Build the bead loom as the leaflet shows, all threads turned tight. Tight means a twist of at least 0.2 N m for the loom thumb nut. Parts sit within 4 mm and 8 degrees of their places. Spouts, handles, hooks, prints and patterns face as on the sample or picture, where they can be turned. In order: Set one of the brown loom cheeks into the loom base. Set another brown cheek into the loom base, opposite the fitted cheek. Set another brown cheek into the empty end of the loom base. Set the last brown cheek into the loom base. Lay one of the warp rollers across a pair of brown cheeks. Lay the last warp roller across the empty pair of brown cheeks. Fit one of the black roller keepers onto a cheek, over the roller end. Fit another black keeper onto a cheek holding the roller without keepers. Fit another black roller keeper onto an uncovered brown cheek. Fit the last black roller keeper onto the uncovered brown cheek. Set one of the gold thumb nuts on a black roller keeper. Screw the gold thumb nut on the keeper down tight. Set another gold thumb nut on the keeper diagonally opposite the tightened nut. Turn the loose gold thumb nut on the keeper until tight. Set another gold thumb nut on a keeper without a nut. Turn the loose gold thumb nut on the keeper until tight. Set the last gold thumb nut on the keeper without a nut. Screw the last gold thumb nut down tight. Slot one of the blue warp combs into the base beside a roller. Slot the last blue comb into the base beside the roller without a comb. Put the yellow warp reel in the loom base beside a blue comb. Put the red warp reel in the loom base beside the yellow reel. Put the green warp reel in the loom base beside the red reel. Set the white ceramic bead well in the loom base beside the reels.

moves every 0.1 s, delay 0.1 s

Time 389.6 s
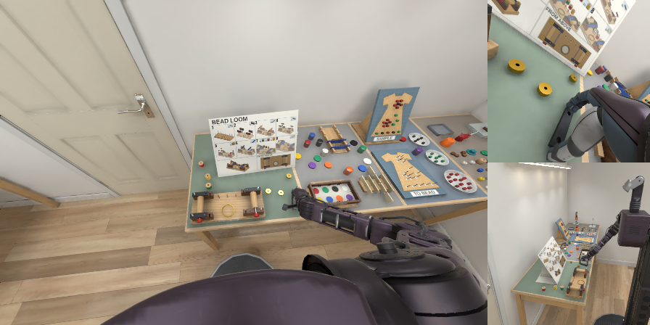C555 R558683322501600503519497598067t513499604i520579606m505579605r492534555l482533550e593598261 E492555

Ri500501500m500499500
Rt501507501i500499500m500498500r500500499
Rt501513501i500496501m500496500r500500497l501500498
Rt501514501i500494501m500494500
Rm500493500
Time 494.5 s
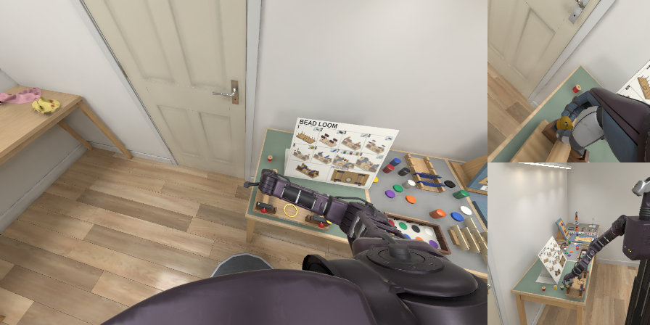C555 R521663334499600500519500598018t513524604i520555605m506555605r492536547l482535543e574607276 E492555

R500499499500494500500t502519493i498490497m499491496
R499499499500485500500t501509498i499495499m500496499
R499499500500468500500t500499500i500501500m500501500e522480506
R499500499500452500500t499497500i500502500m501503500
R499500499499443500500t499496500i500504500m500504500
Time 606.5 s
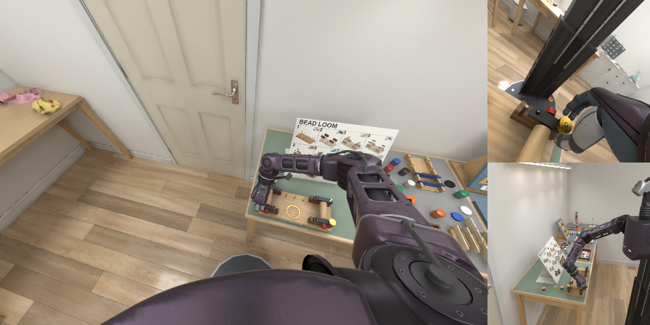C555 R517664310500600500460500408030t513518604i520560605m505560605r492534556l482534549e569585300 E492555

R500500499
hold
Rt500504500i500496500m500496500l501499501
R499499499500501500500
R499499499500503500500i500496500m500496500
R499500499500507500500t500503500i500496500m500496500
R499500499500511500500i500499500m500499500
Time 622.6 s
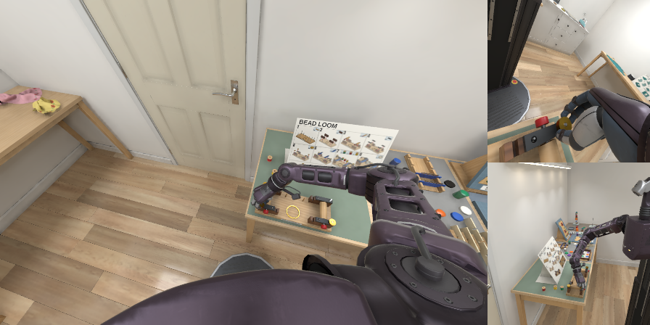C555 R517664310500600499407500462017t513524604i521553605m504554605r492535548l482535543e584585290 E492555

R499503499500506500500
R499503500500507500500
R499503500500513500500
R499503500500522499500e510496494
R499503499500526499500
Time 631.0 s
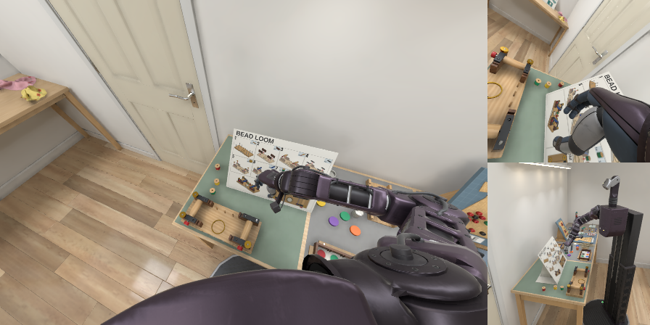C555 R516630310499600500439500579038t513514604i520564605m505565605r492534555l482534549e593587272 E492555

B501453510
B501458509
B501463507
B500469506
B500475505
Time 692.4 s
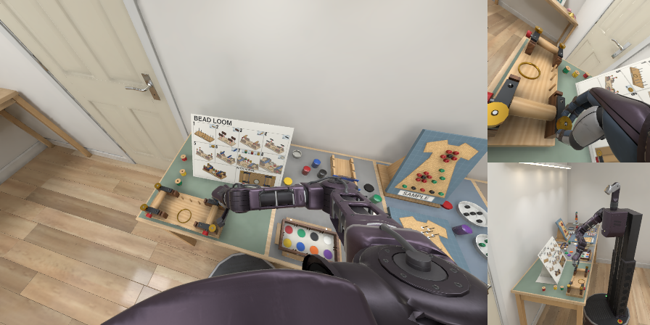C555 R477651306500600499438500578018t513524604i520555605m505555605r492534547l482534543e560604290 E492555

R500499500500502499500t501519494m500490496
Rr500501500
R500499500500500500500i498490497m500491496r500501500
Rt500517494
Ri498491497m500492497
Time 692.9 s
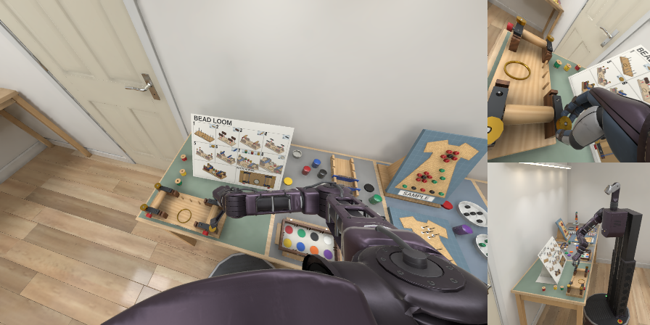C555 R477651306500600499442500581018t513524604i521555605m505555605r492536547l482535542e559605289 E492555

Rt500515495i498492497m500493497
R500499500500496499500t500507498i499496499m500497499
R500499500500489500500t500499500i500501500m500501500
R499500500500473500500t500498500i500502500m500502500
R499500499500455500500t499496500i500504500m500504500e515465526
R499501498500444499500t499495500i500505500m500505500r500500501l500499501
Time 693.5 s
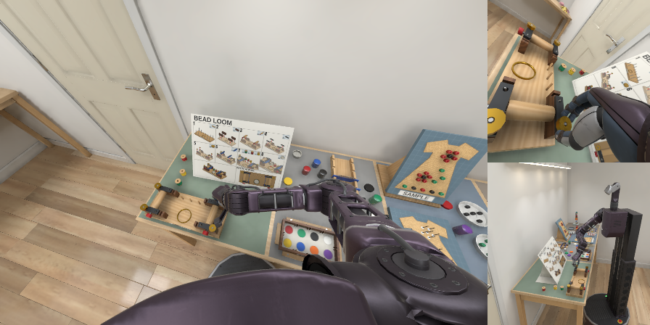C555 R477651306500600500429500571022t514522604i520556605m505556605r492536547l482535542e561602292 E492555

R500500499499441500500m500504500r500498505l500498504
R499499500499447500500t500498500i500502500m500502500r500499504
R500498501499456501500l501499505
R500499502500463500500r500500502
R500499502500464500500l500500503e481489509
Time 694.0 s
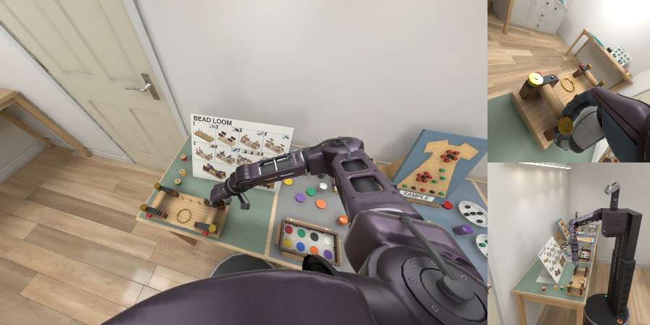C555 R477651306501600500402501482031t513518604i520561605m505561605r492535551l482533547e555574311 E492555

R499499501500457500500r500500502
R499499498499450501500r500500502
R498499498499445501500
R498499498500444500500
R498499499500461500500r500500501
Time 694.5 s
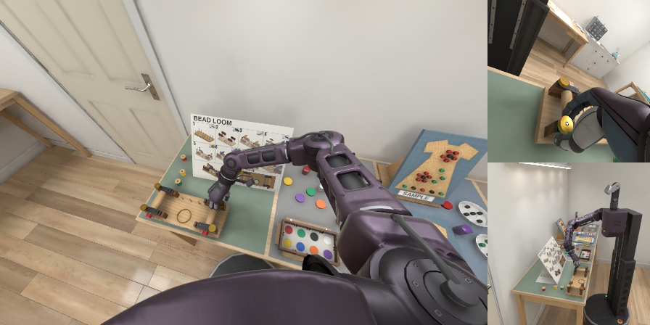C555 R477651306500600500445500416031t513517604i520561605m505561605r492534554l482533550e541579311 E492555

R499500499500482500500
hold
Rr500499501
hold
hold
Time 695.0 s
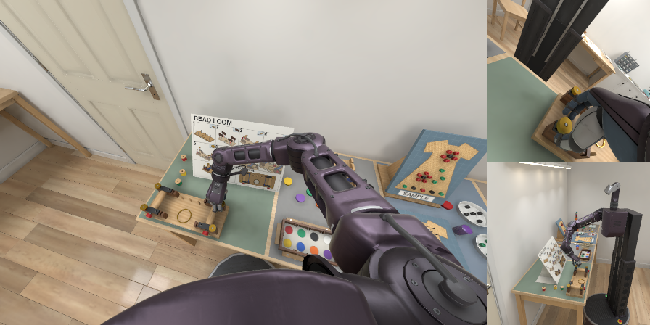C555 R477651306500600500468500405031t513517604i520561605m505561605r492534555l482533550e537579311 E492555

R499499499501502500500t500504500i499495500m500495500
R499499499501504500500t500505500
R500500500500507500500i500495500m500495500
R500500499500511500500t500504500i500495500m500495500e508497501
R500500499500520500500t500504500m500499500
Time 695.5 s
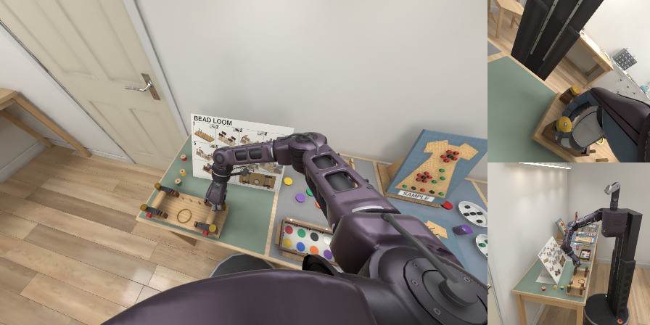C555 R477651306500600500461500408022t513522604i520556605m505557606r492533556l482533550e540579311 E492555

R499500499500531499500t500506499i499497499m500497499
R500500500500541500500t502518494i499492497m500491496r500500498l501500499
R500500500500548500500t503519494i499491497m499490496l501500498e531490500
R500500500500547500500t503518494r500500497
R500500499500542500500t503519493i498490496m499489495l501500498e520491499
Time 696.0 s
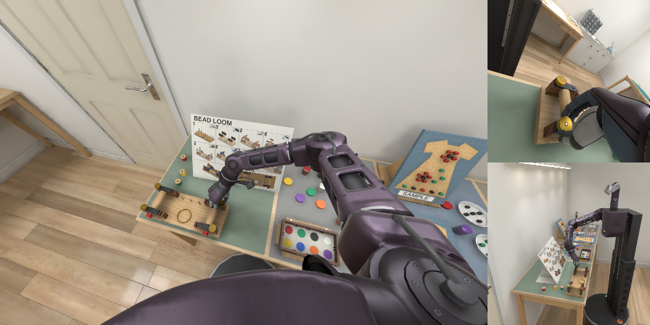C555 R477651306501600500414501448018t512524604i521555605m505556605r492533554l482533548e553575311 E492555

R499500498500540500500t503521492i497488496m500488495r500500498l501500498e525517486
R499500498500542500500r500500498
R499499499500546500500t503524491i498488496m500488495r500500498l500500498
R499499499501550500500r500500498l500500498
R499500500501552500500
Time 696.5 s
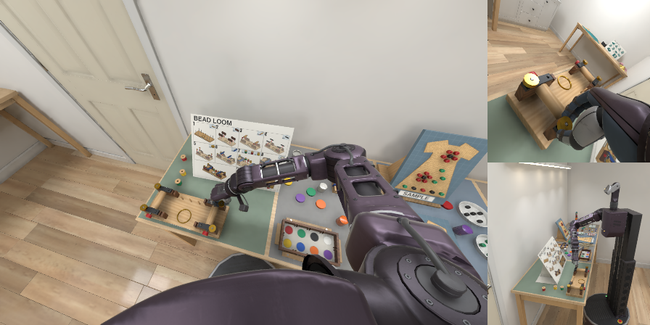C555 R477651306501600499402501519018t512524604i520555605m505555605r492533551l483533545e563590300 E492555

R500500500501554500500t503522491m500489495r500500498l500501498
R500499500501551500500t503520493i498489497m500489496r500501498e483536473
R500499500501534500500
R500499501501515500500t502518494m500490496l500501499
Rt502518494i499490497r499501499
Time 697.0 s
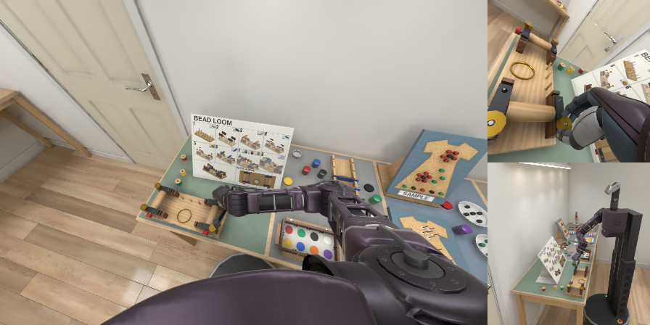C555 R477651306499600500440500580018t513524604i520555605m504555605r492534548l482534543e560605289 E492555

R500499500500501499500t501517494m500492496
Rt501516495i499491497m500492497
Rt501515495r500501499
hold
R500500500500497500500t500508498i499495499m500496499
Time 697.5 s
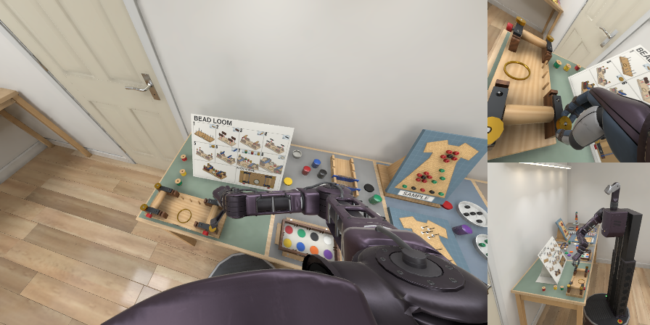C555 R477651306500600500442500581018t514524604i520555605m504555605r491535547l482535543e559605289 E492555

R499500500500491500500t500501500i500500501m500500499r500499500
R499500500500477499500t500498500i500502500m500502500
R499500500500459499500t500496500i500504500m500504500e515468524
R500500499499446500500t499496499i500505499m500505500
R500500498499442500500t499497500i500503500m500503500
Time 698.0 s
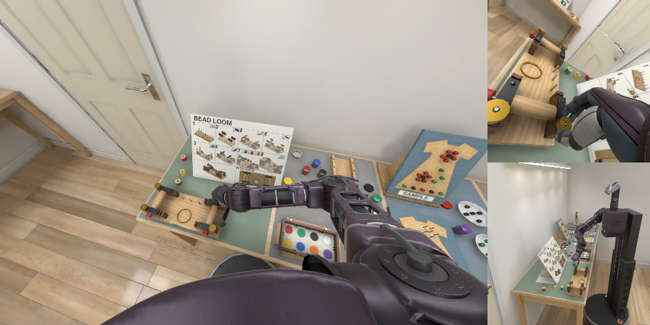C555 R477652306501600500414501551025t514521604i520558606m504558605r492534547l482535543e563594298 E492555

R499499499499446501500r500500503l500499501
R499499500499453501500r500499503l500499504
R499499502500461500500m501501500r500500506l500499503
R499499502501463499500r500500504l500499505e479485512
R499499501500457500500r500500503
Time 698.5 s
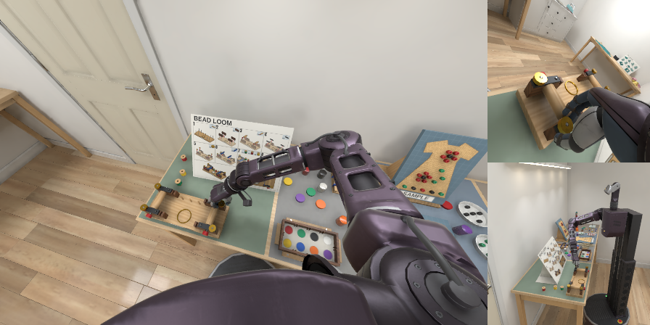C555 R477652306501600501404501472029t513518604i520560606m505561605r492534552l482534546e554574311 E492555

R500499498499450500500r500500502l501500503
R499499497499445501500r500500502
R498499498499444500500
R498499498499459500500l500500501
R498499499500480500500
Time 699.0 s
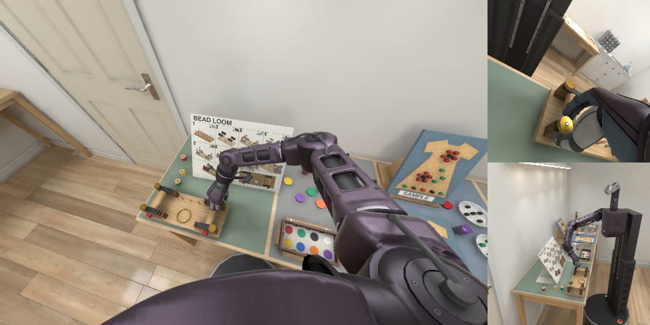C555 R477651306500600500459500409030t513518604i520560606m505561605r492534555l482533549e539579311 E492555

R500500499
hold
hold
hold
R499500499500501500500t499503500i500496500m500497500
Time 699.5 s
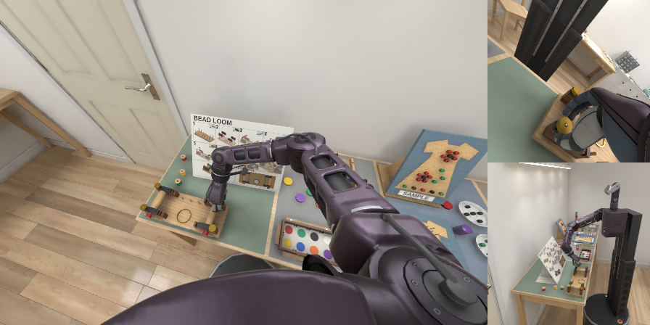C555 R477651306500600500468500405030t513518604i520560606m505561605r492534555l482533550e538579311 E492555

R499500499500503500500t499505500i500494500m500495500
R500500499500507500500i500494500m500495500e505497501
R500500499500512500500t500504500i500496500m500495500
R500500499500521500500t501505499i499497499m500498499
R499500499500531500500t502517495i498491497m499492497r500500498l500500498
